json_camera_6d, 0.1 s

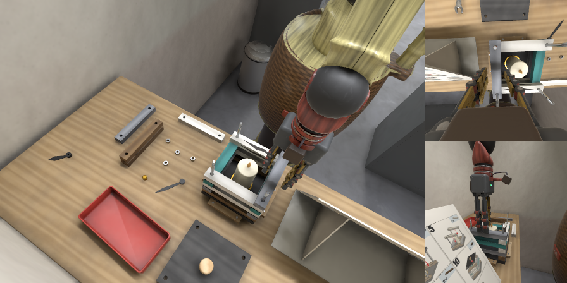R 158 74 597, -9 54 84, -85 -47 22, 44. Base. Camera 695, 8 -55 -83
{"arm": {"position": [0.158, 0.074, 0.597], "rotation": [-0.516, 0.694, -0.502, -0.852, -0.475, 0.219], "gripper": 0.044}, "base": [0.000, 0.000, 0.000]}

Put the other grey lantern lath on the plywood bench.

{"arm": {"position": [0.158, 0.076, 0.600], "rotation": [-0.516, 0.694, -0.502, -0.852, -0.475, 0.219], "gripper": 0.044}, "base": [0.000, 0.000, 0.000]}
